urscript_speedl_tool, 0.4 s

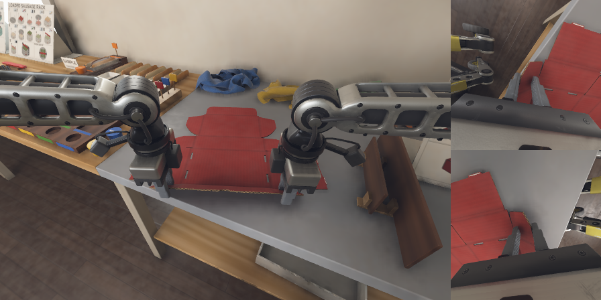R 129 351 268, 0 100 3, -6 3 -100, 25. L -129 350 283, 1 100 4, 5 -4 100, 24. Base. Head 2 41. Camera 382, 0 65 76, 100 0 0

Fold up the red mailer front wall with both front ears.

speedl(in_tool([0.000, 0.004, -0.025, 0.00, 0.00, 0.00]), a=5) # right
rq_move(252) # right
speedl(in_tool([0.000, -0.005, -0.028, 0.01, 0.00, -0.01]), a=5) # left
rq_move(255) # left
set_base([0.000, 0.000, 0.000])
set_head([0.00, 0.00])
